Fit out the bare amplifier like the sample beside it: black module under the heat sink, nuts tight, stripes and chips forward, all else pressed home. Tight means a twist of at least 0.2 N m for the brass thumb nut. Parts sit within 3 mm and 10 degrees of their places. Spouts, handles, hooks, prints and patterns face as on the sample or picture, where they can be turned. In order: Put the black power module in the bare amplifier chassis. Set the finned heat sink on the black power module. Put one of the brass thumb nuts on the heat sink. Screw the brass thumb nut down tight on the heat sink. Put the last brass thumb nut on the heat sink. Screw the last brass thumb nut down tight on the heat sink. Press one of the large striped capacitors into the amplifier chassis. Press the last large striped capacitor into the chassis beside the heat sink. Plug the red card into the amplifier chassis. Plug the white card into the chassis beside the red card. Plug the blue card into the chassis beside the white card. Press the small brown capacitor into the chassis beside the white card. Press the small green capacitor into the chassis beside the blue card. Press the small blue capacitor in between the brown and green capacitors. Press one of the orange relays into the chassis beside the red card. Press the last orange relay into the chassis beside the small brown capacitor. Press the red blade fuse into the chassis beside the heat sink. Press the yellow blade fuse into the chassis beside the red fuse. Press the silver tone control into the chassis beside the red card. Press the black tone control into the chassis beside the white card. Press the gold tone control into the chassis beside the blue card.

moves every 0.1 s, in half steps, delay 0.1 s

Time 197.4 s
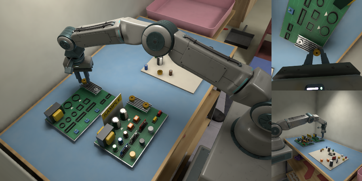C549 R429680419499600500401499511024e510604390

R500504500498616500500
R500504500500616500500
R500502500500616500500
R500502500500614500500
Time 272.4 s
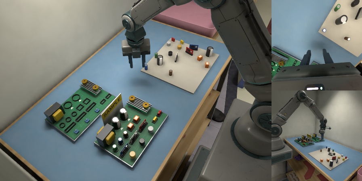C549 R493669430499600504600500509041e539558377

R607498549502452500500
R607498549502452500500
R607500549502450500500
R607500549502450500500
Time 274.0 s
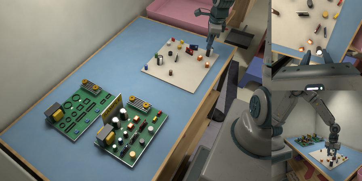C549 R576675466491600501517500599041e591556400

R511520506
R504512501502498500500
hold
R500500498500500500500
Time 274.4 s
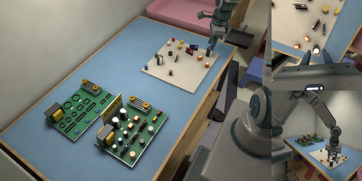C549 R579678467491600502513499599041e593559403

R498500500
hold
hold
hold
R500510500500502500500
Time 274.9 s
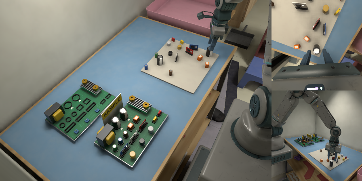C549 R578678467491600501513500599041e593559403

R500522500500504500500
R500530500500504500500
R500528500
R500522498
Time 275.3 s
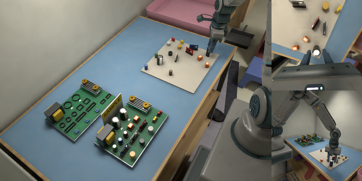C549 R579682467491600502515500599041e593561405

R500514500
R500506500
R500502500
R500500500500500500460
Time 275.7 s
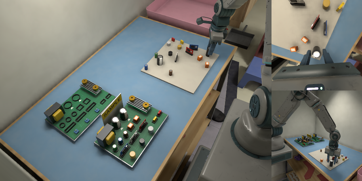C549 R579685467491600502515500599041e593562407

R500500500
hold
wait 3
R498486498
R493470497
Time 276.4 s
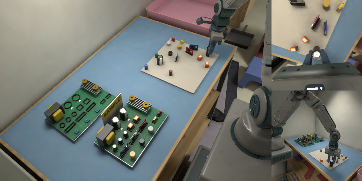C549 R579685467491600502515500599028e593562407

R475456488500498500500
R453452478500494500500
R426454465500492500500
R408458456500490500500
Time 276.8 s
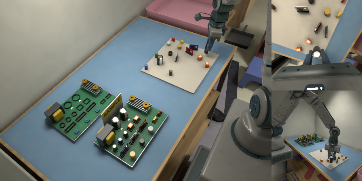C549 R574678465491600502513499599028e591558402

R397466452500490500500
R393472451500490500500
R393476451498490500500
R393480451498488500500
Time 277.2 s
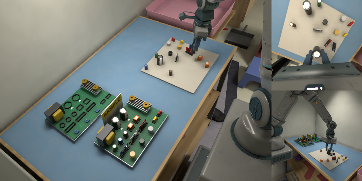C549 R554670456491600501507499600028e582553395

R393484451500488500500
R393488449500488500500
R393488449500490500500
R393490451500490502500
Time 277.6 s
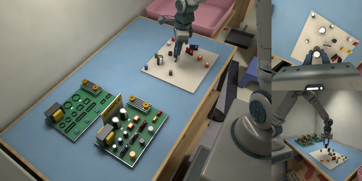C549 R532667446492600500498500600028e573551391

R393492451500490502500
R393494449500488500500
R391496449500488500500
R391498449500488500500
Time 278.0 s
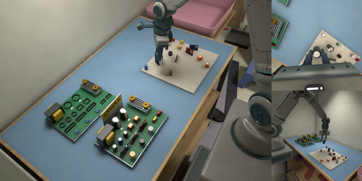C549 R510665437491600500491500600028e564552388

R393498451500490502500
R393500451500490502500
R393500451500490500500
R393500449500488500500
